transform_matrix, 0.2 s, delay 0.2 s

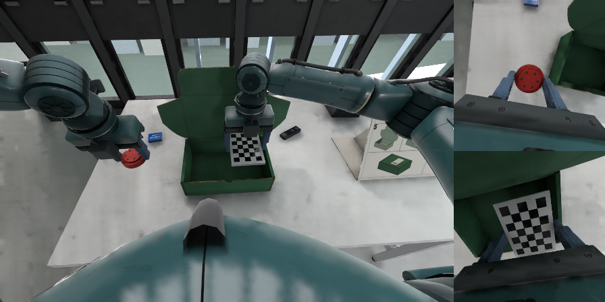R 440 -89 130, -1 -1 -100, -2 -100 1, 89. L 389 191 182, 25 0 -97, 0 -100 0, 54. Base. Head -5 50. Camera 106 -7 512, 64 -6 -77, -9 -100 0
right matrix: 1.000 -0.018 -0.006 0.440 -0.018 -1.000 -0.006 -0.089 -0.005 0.006 -1.000 0.130; gripper: 0.089
left matrix: 0.969 -0.002 0.245 0.389 -0.003 -1.000 0.004 0.191 0.245 -0.004 -0.969 0.182; gripper: 0.054
base: 0.000 0.000 0.000
head: -0.086 0.873

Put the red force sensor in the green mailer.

right matrix: 1.000 -0.020 0.002 0.446 -0.020 -1.000 -0.005 -0.083 0.002 0.005 -1.000 0.128; gripper: 0.080
left matrix: 0.969 -0.002 0.246 0.389 -0.003 -1.000 0.003 0.191 0.246 -0.003 -0.969 0.183; gripper: 0.045
